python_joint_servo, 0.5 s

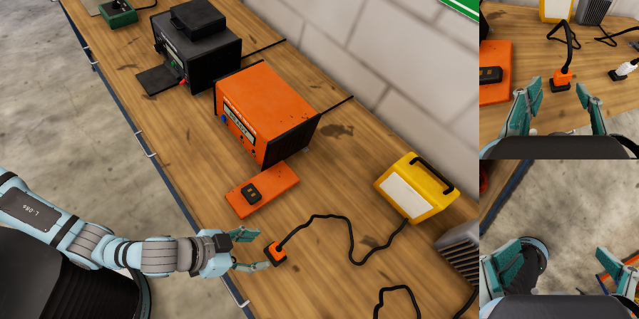R joints 68 21 46 9 -115 -16, 521 -388 867, 0 0 -100, 0 -100 0, 120. L joints 53 -12 80 -31 -81 31, 654 211 957, 76 32 -57, 49 -86 17, 62. Torso joints 227. Camera 617 54 1603, -6 51 -86, 98 18 4
right.servo_j([1.189, 0.375, 0.805, 0.150, -2.013, -0.285])
right.gripper.move(0.120)
left.servo_j([0.926, -0.207, 1.388, -0.544, -1.410, 0.537])
left.gripper.move(0.062)
torso.move(0.227)

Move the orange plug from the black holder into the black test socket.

right.servo_j([1.191, 0.375, 0.802, 0.151, -2.013, -0.285])
left.servo_j([1.063, -0.303, 0.963, -0.915, -1.296, 0.784])
